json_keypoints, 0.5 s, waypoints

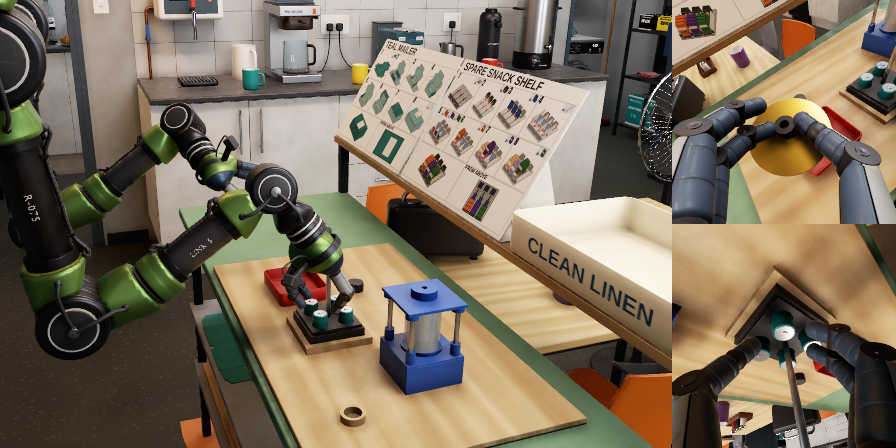R 520 -194 98, 16 31 -94, -71 70 11, 41, tips 0 -30 145, 12 28 147, -12 28 147. L 513 81 198, 81 -39 -44, -55 -76 -34, 19, tips 0 17 146, 12 -24 147, -12 -13 145. Base. Camera 166 -1205 644, 33 88 -35, 94 -35 1
{"right": {"points": [500.5, -231.5, 209.8, 541.2, -215.2, 94.0, 498.2, -172.5, 101.0], "thumb": [0.0, -30.1, 145.3], "index": [11.5, 28.0, 146.7], "middle": [-11.5, 28.0, 146.8]}, "left": {"points": [416.3, 127.6, 251.1, 502.8, 66.3, 191.5, 524.1, 95.8, 204.6], "thumb": [0.0, 17.1, 146.2], "index": [11.5, -24.1, 146.7], "middle": [-11.5, -13.3, 144.9]}, "base": [0.0, 0.0, 0.000]}

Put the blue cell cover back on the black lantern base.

{"right": {"points": [468.0, -291.1, 195.4, 519.9, -270.7, 68.9, 469.4, -164.6, 139.6], "thumb": [0.0, -68.4, 145.2], "index": [11.5, 66.8, 147.0], "middle": [-11.5, 66.8, 146.8]}, "left": {"points": [439.3, 11.7, 283.3, 521.7, -55.9, 226.8, 537.2, -39.6, 234.9], "thumb": [0.0, 11.9, 143.8], "index": [11.5, -24.2, 146.7], "middle": [-11.5, -4.1, 141.3]}, "base": [0.0, 0.1, 0.000]}
